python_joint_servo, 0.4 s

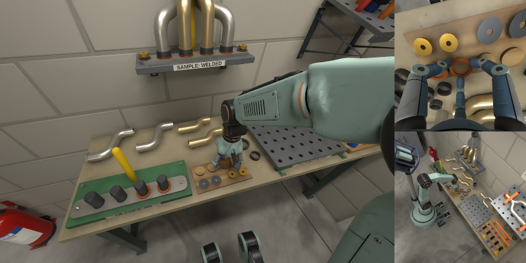R joints 0 -3 119 0 49 -50, 385 2 789, 1 0 -100, 64 77 1, 41, tips 0 -27 147, 26 15 147, -24 15 147. Torso joints 36. Base. Head -14 45. Camera 98 190 1281, 69 -18 -70, -25 -97 0
arm.servo_j([-0.004, -0.044, 2.073, 0.003, 0.862, -0.878])
arm.gripper.move(0.041)
arm.move_thumb(0.000, -0.027, 0.147)
arm.move_index(0.026, 0.015, 0.147)
arm.move_middle(-0.024, 0.015, 0.147)
torso.move(0.036)
base.move(0.000, 0.000, 0.000)
head.move(-0.251, 0.779)

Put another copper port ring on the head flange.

arm.servo_j([-0.006, -0.043, 2.074, -0.001, 0.860, -0.874])
arm.gripper.move(0.021)
arm.move_thumb(0.000, -0.022, 0.145)
arm.move_index(0.018, 0.010, 0.144)
arm.move_middle(-0.017, 0.010, 0.144)
